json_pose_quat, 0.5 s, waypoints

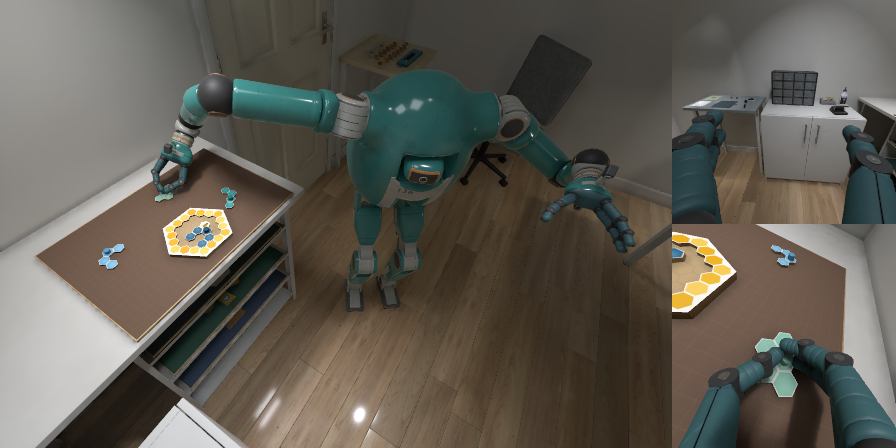R 54 -786 893, 67 -41 -62, -28 -91 30, 1, tips 0 -9 145, 12 3 144, -12 15 147. L 470 217 1111, 82 -57 -7, -57 -82 -3, 126, tips 0 75 145, 12 -74 147, -12 -74 147. Base. Camera 828 -376 1596, -64 11 -76, 11 99 5
{"right": {"position": [0.054, -0.786, 0.893], "rotation": [0.196, 0.897, -0.070, 0.391], "gripper": 0.001, "thumb": [0.000, -0.009, 0.145], "index": [0.012, 0.003, 0.144], "middle": [-0.012, 0.015, 0.147]}, "left": {"position": [0.470, 0.217, 1.111], "rotation": [0.195, 0.695, -0.229, 0.653], "gripper": 0.126, "thumb": [0.000, 0.075, 0.145], "index": [0.012, -0.074, 0.147], "middle": [-0.012, -0.074, 0.147]}, "base": [0.000, 0.000, 0.000]}

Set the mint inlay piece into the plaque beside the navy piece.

{"right": {"position": [0.055, -0.786, 0.904], "rotation": [0.194, 0.899, -0.065, 0.388], "gripper": 0.000, "thumb": [0.000, -0.007, 0.143], "index": [0.012, 0.006, 0.145], "middle": [-0.012, 0.010, 0.145]}, "left": {"rotation": [0.195, 0.695, -0.230, 0.653]}, "base": [0.000, 0.000, 0.001]}
